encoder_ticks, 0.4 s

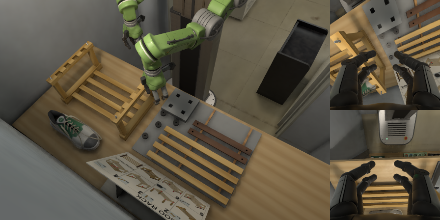R joints -16 -58 42 125 127 139 53, 221 -156 145, 0 0 -100, 0 100 0, 42, tips 18 -29 147, 18 29 147, -18 29 147, -18 -28 147. L joints -10 -31 87 58 117 151 11, 445 134 231, 2 0 -100, 44 90 1, 39, tips 18 28 146, 18 -28 147, -18 -28 146, -18 28 147. Torso joints 828. Base. Camera 835 484 1024, -39 -31 -87, -56 83 -4
1860,1386,2526,3467,3492,3628,2655,42,18,-29,147,18,29,147,-18,29,147,-18,-28,147,1933,1699,3040,2713,3379,3768,2175,39,18,28,146,18,-28,147,-18,-28,146,-18,28,147,828,0,0,2048

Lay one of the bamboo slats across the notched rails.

1859,1384,2529,3463,3495,3624,2660,42,18,-29,147,18,30,147,-18,29,147,-18,-28,147,2109,1759,3030,2648,3400,3746,1742,39,18,27,146,18,-28,147,-18,-28,147,-18,27,147,828,0,0,2048
